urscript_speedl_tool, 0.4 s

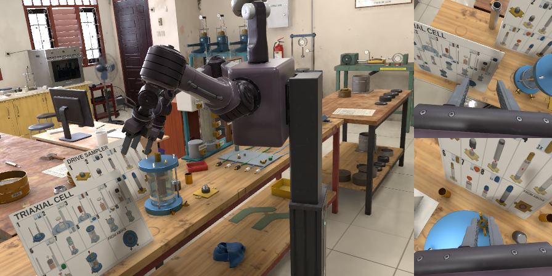R -304 507 1583, -42 91 2, 5 0 100, 16. L -300 384 1246, -46 87 19, 38 0 92, 50. Base. Camera 759, -2 28 96, 100 8 0

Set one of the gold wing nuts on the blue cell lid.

speedl(in_tool([0.005, -0.009, 0.002, 0.00, 0.00, 0.00]), a=5) # right
rq_move(254) # right
speedl(in_tool([0.000, 0.001, -0.001, 0.00, 0.00, 0.00]), a=5) # left
rq_move(140) # left
set_base([0.000, 0.000, -0.002])
